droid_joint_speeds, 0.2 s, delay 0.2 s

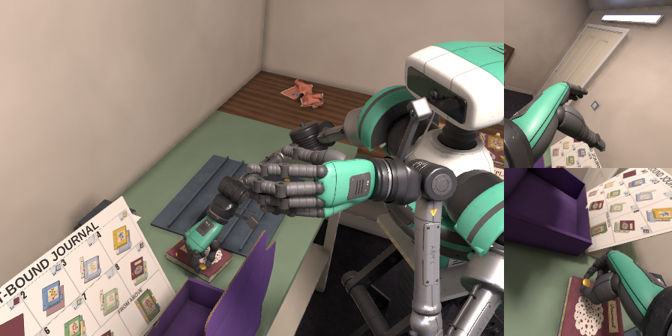R joints 34 50 -44 102 46 -55 16, 518 -196 40, 0 0 -100, 91 41 0, 6, tips 14 31 124, 16 60 126, 7 44 66, -10 41 58, -22 41 52. L joints 59 30 -7 131 24 -84 99, 499 179 610, 73 -67 -11, -68 -70 -22, 96, tips 15 12 123, 21 -106 124, 4 -106 125, -13 -107 122, -28 -104 102. Torso joints 291. Base. Camera 707 706 979, -27 -79 -56, -96 28 6

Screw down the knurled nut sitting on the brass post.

[0.00, 0.01, 0.00, 0.01, 0.00, -0.01, 0.01, 1.00, 0.002, -0.013, 0.004, 0.000, 0.020, 0.010, 0.000, 0.005, -0.006, -0.005, 0.004, -0.003, 0.000, 0.000, 0.000, 0.00, 0.00, 0.01, 0.00, 0.00, 0.00, 0.00, 0.00, 0.000, 0.000, 0.000, 0.000, 0.000, 0.000, 0.000, 0.000, 0.000, 0.000, 0.000, 0.000, 0.000, 0.000, 0.000, 0.000, 0.000, 0.000, 0.00]
